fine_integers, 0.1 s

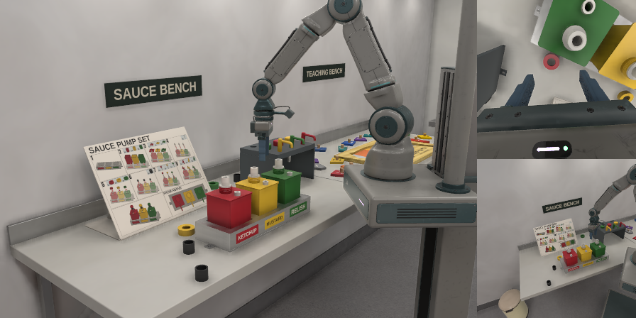R 441 -130 193, 0 0 -100, 19 98 0, 72. Base. Camera 508 1374 564, 1 -97 -25, -100 -1 -1
44126,-13008,19257,-2941,-31250,-26,7208,0,0,0

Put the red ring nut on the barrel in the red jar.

45654,-14272,18448,-343,-31384,-22,7208,-3,0,-1
